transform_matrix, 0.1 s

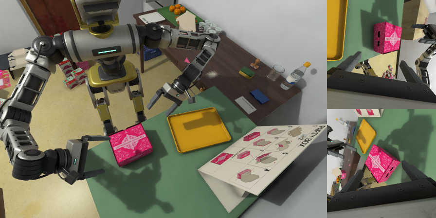R 499 -105 989, -9 75 -65, 72 -40 -57, 110. L 371 152 983, 20 -69 -69, -9 -72 69, 110. Base. Camera 735 -5 1570, -51 25 -82, 34 94 7
right matrix: 0.688 0.720 -0.094 0.499 0.523 -0.401 0.752 -0.105 0.504 -0.566 -0.652 0.989; gripper: 0.110
left matrix: 0.975 -0.086 0.205 0.371 0.082 -0.716 -0.693 0.152 0.207 0.692 -0.691 0.983; gripper: 0.110
base: 0.000 0.000 0.000

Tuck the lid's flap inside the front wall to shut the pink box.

done
